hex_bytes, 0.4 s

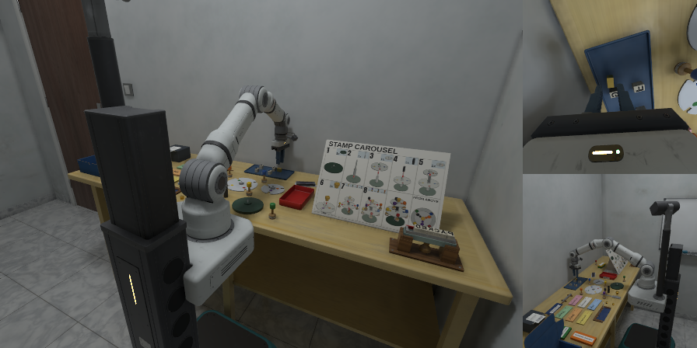R 105 454 1339, -1 100 -1, -59 -1 -81, 27. Base. Camera 518, 0 37 93, 100 -1 0

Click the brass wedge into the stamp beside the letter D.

8007F695D800800800C1C800800800
